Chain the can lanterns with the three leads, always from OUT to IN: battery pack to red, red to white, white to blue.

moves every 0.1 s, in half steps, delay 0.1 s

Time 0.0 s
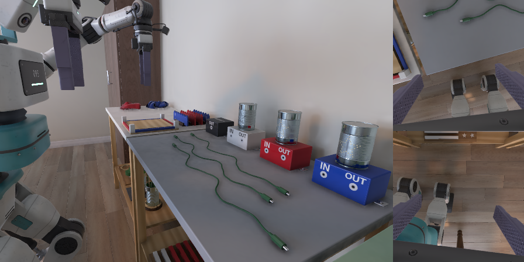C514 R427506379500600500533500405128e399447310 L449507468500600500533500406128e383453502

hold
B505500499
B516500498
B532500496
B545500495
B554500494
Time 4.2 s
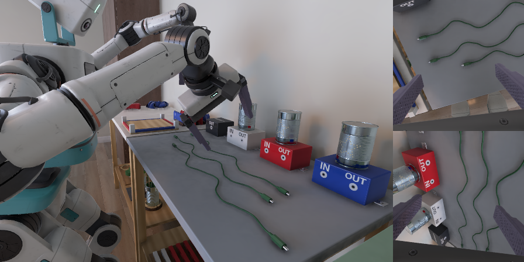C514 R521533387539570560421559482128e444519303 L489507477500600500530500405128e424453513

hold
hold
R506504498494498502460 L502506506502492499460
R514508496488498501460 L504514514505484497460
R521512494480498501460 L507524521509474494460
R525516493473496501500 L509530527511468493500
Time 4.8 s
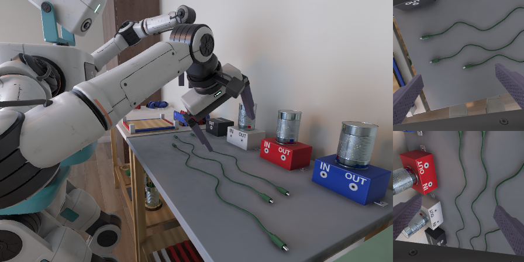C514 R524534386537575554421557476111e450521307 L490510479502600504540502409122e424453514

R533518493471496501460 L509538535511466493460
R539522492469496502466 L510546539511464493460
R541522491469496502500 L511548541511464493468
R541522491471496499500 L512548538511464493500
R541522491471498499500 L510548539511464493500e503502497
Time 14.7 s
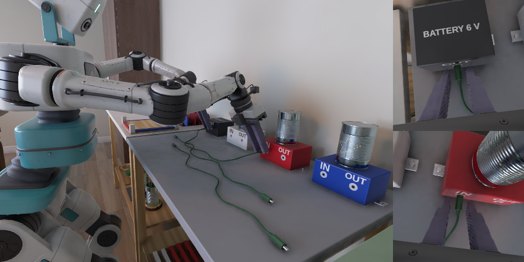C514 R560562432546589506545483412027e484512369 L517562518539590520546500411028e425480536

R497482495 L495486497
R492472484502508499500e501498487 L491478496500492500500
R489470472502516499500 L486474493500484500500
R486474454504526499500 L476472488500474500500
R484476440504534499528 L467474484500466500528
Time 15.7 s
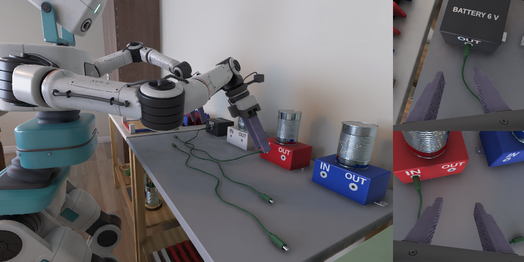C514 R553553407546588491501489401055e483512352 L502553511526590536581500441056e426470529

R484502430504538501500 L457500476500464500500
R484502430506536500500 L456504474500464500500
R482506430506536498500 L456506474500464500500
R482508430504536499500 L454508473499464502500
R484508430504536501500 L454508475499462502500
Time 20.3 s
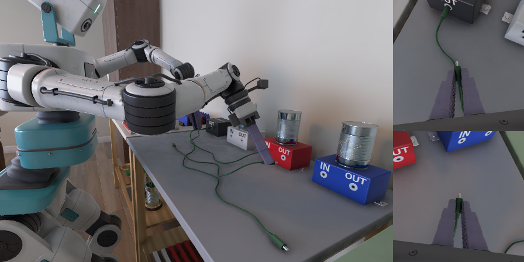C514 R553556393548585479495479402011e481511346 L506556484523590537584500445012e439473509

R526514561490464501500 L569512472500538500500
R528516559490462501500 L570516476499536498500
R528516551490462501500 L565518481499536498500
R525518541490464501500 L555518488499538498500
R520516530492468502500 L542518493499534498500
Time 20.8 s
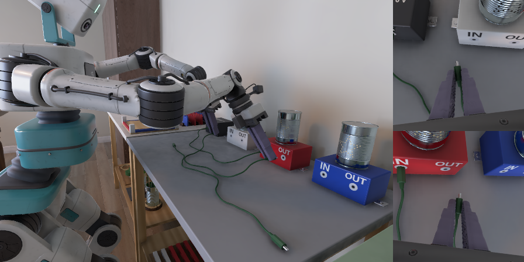C514 R561560408552584488529469409011e483511355 L525560478534590527560501420011e444482504

R516514521494476502500 L531514500499526498500
R511508512496484499500 L517510502500516500500
R505504503 L507504502
hold
hold
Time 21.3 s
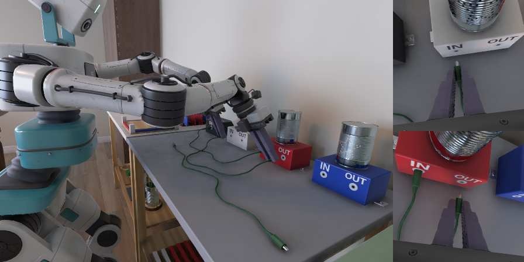C514 R564562412553584493543466417011e483511356 L530562477539590520546500411011e444484506

R500500500
hold
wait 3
R512500507501500502500 L504500501
R522498515 L511500501499500498500
R522498515499500502500 L513500503
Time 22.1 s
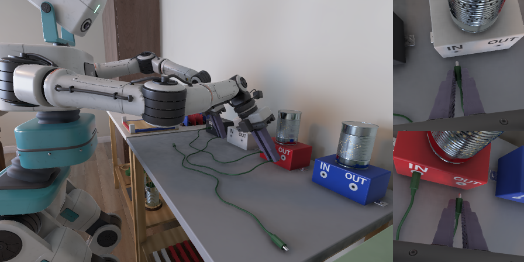C514 R566562413553585493543466416011e484511358 L531562478539590520546500411011e444484505

R518500512 L514500505
R517500510 L512500505
R519500510 L510500506
R522500513 L509500504
R526500514 L512500505
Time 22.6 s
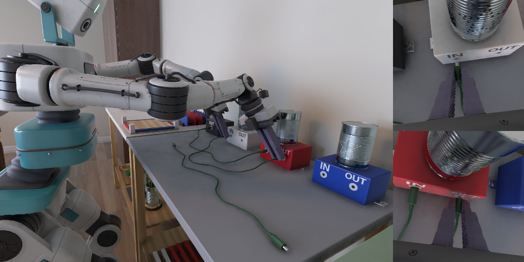C514 R570562416551586492543466417011e485509367 L534562479539590520546500411011e445486504

R521500511 L514502507
R519498510 L519502510
R512498507 L524502512
R507498502 L526502514
R502498501 L524502514
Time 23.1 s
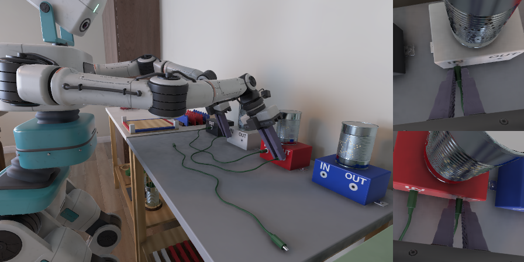C514 R571562416551586491543466417011e485509368 L537562480537591520546500411012e446489501

R501498502 L517502510
R498498501 L505500505
R496498499 L496500499
L493500498
R496498499
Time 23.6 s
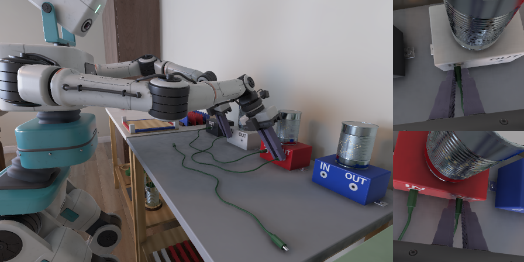C514 R571563416552585492544466417011e485510365 L537562480540590520546500411012e446487503

hold
hold
R496498499500500500516 L493498496501500502516
hold
hold
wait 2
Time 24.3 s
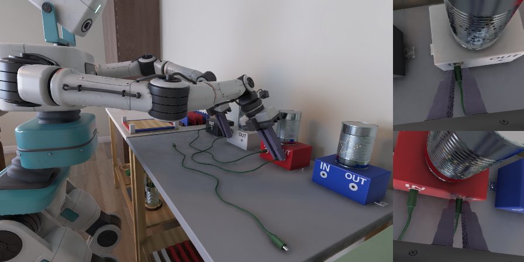C514 R570562416552585493543466417021e485510365 L536562480539590520546500411028e445487503

hold
R497496497 L500498500
R494484493 L496488499
R489472482502506499500 L489478497500496500500
R483470465504516499500 L480472495500490500500
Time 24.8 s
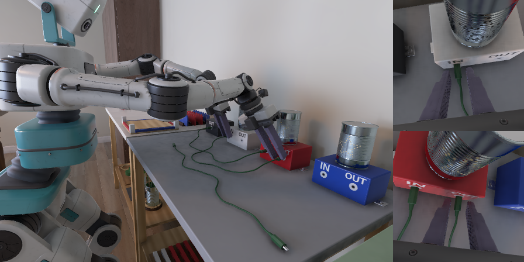C514 R569561415552585493544466417027e485509364 L536561480539590520546500411028e445487503

R476472446507524496500e496500452 L469472492500480500500
R471476427509532496500e490506437 L454474489500472500500
R467484413510536497528 L445478485500466500528
R467488412510536497500 L438484485500464500500e493466487
R467494412509536496500 L438490483501464502500e494470483
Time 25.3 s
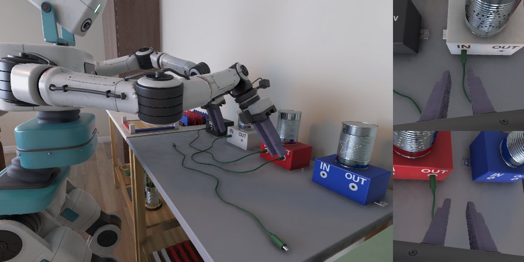C514 R561553397552584485518472406027e481509346 L524554477534590529566500425028e443477502

R466498410509538496500 L438494483501464502500
R467500412510538497500 L438498483498466501500
R469500411510536497500 L436500484498466501500
R469504411510536497500 L436500484500464500500
R467506412510536497500 L435504482501464502500
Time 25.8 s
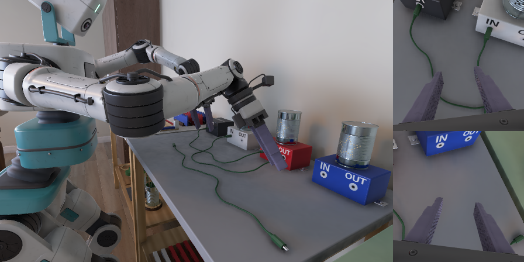C514 R552553373549583475484481403055e473510329 L507553473523590538587499450056e442472499

R467506412509536496500 L438506483501464502500
R469508411509538496500 L436508484501464502500
R469510411509538496500 L435510482500464500500
R469512411510536497500 L437512481498464501500
R471512419510536497500 L442514484498466501500e501496487
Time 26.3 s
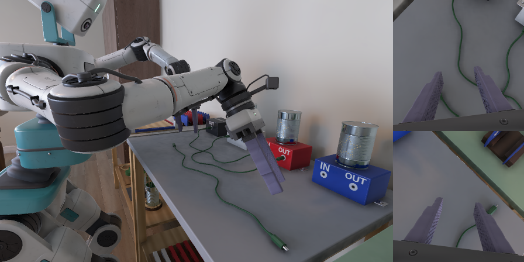C514 R543555348543584467450491414055e463510315 L489555468509590543598499482056e441471496

R474512432509536496500 L449514486501466502500
R480512447507534496500 L462512489501468502500
R486514462506528498500 L473512492500476500500
R492510477504520499500 L484510496500486500500
R496504491 L493506498
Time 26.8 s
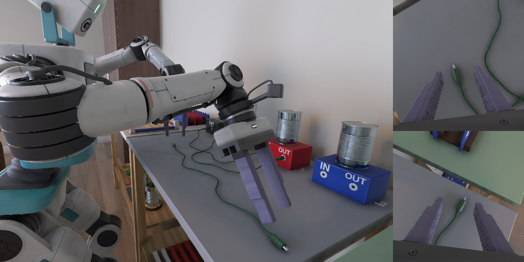C514 R537558333535586462427499432055e458510310 L478558465497590544600500509056e442471494

hold
R500500500500500500500
hold
R501508498500500500471 L501508502500502500471
R503522495 L500522506498508501500
R505534495 L498534509498514501500
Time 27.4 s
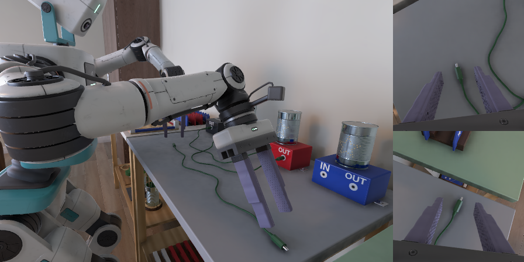C514 R537560332534586461425500434055e457510310 L478560465496590544600500508056e442472495

R505538495 L498540507500516500500
R505536497502498499500 L499536504500518500500
R501530498 L501530502500518500500
R499518498 L501520502500512500500
R500512500 L501512502
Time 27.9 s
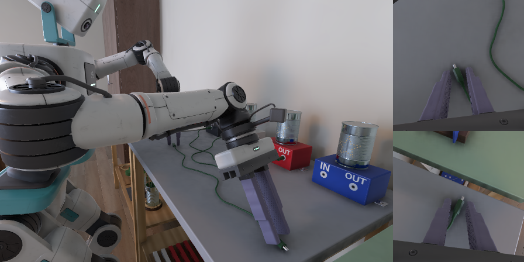C514 R538569331534586462426500433026e456512309 L477569467503590544600500493027e443475496

hold
R501502502 L500502500
R501502502500500500473 L500502500500500500473
hold
hold
hold
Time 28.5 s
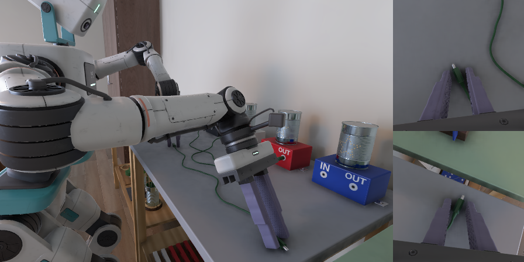C514 R538570331534586462426500433019e457512310 L478570467503590544600500492017e443475496

hold
hold
R502500499500498500500 L500500500
R502492499496492501500 L502492499500506500500
R504480501490486501500 L504482499498512499500
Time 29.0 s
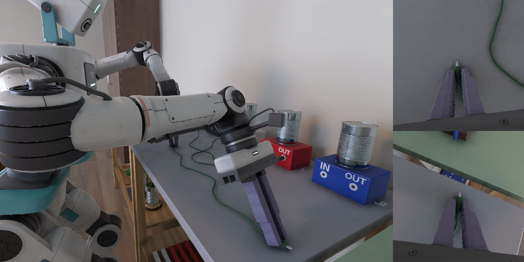C514 R538570331535586462427500432011e456512310 L478570467503590544600500492012e443475496

R508466508486478502500 L512468499497518497500
R515458517482470503500 L522462496497524497500
R525458531480468503500 L538460494499526496500
R532460543480468503500 L552462493499526496500
R539468554480468503500 L562468492497528497500
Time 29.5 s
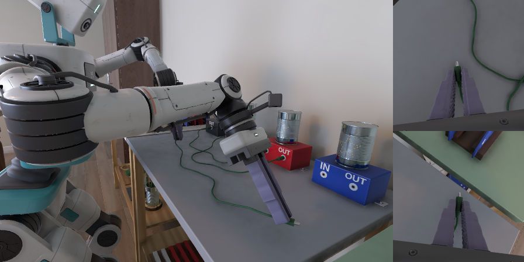C514 R543559338543580459448485416011e461511313 L486560465516590540595497469012e441470499

R541478555480466503500 L566476491497528495500
R544486559480466503500 L570486490497526495500
R544490559482466503500 L570492490497526495500
R544496559482466503500 L572496490497528495500
R544500559480468501500 L570498490498528494500e507512494
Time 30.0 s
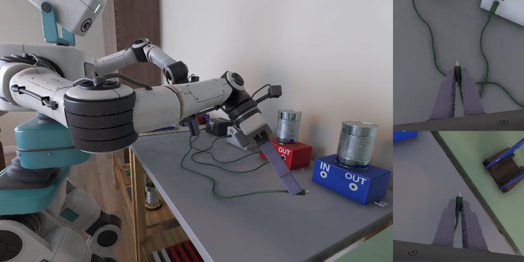C514 R555555353553575460477467408011e470511324 L504556463528591531584492446012e442473499

R547502560480468501500 L570502492498526494500e508514492
R547506560482466503500 L570506492497526495500
R546508558482466503500 L571508494497528495500
R546510556482466503500 L569510495497528495500
R546514556480466503500 L569514495497526495500
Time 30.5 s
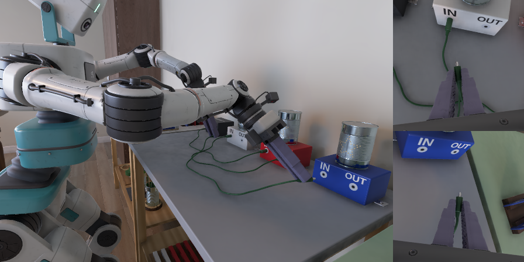C514 R568557369563569465507451413011e477512336 L523557460538590520567488427012e445479498

R545516554480466503500 L565516498497526495500
R541516547482468503500 L556516500498528494500
R534516537482468503500e510488522 L546516503498526494500
R525514526486472502500e507480513 L533514502497520497500
R519512516490480501500e503482505 L521512503497514497500
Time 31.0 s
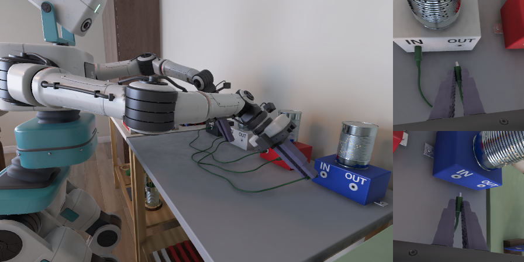C514 R579561380570566473532437429011e480510344 L537562460545589508549484414012e447488497

R510506508e503486505 L511506501499508498500
hold
hold
hold
R502502501501500502500 L511498503
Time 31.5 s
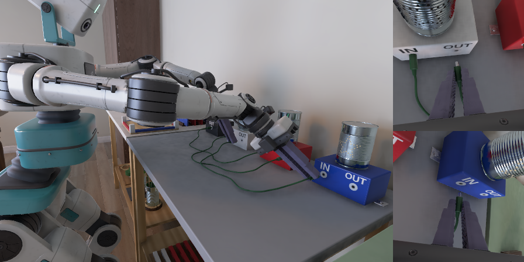C514 R580562381571566475535436432011e481508344 L539563461546589506545483412012e447489498

R507502504499500502500 L520498507498500501500
R510500508 L520500507
R512500507 L519500510
R510500506 L519498510
R509500504 L521500509
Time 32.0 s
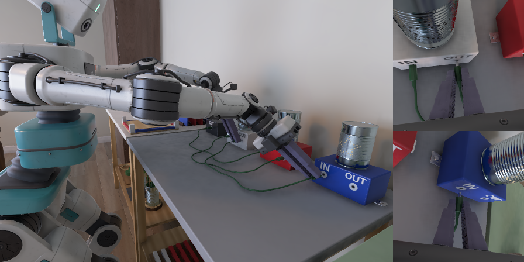C514 R582562383570566474536436432011e482508348 L544562463545589506545482413012e448492494

R509500504 L523500510
R512500507 L526500514
R515502509 L524500514
R517502510 L517498510
R523502510e504490522 L512498507
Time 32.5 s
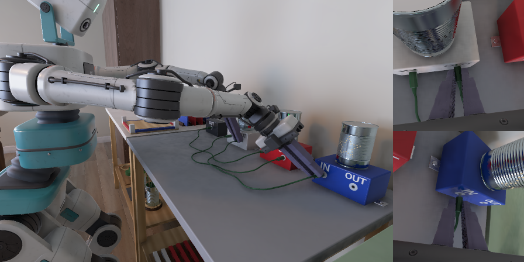C514 R585562384570567474535436432011e483508352 L546562463543590505545483413012e449495491

R526502512501498498500e506488523 L505498503
R524500512 L502498499
L499498498
R505498503 L497498497
R493498498 L495498495
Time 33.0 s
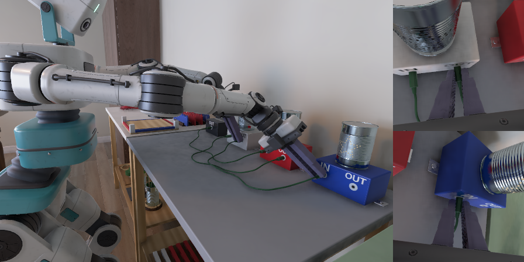C514 R586562384569567473535436432011e483507354 L546562463545589506545482413012e448493493

R491498498
L493498498
hold
hold
R494498500499500502517 L493498498501500502516
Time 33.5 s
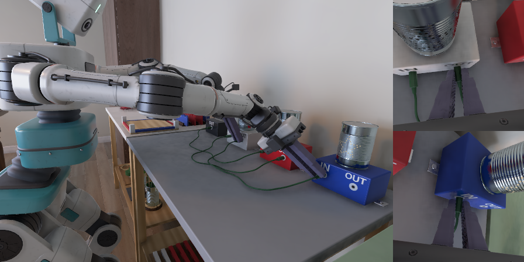C514 R586562385571566475535436432011e483507351 L546562463546589506545482413012e448493494

hold
hold
hold
L498500501500500500500
R499502498
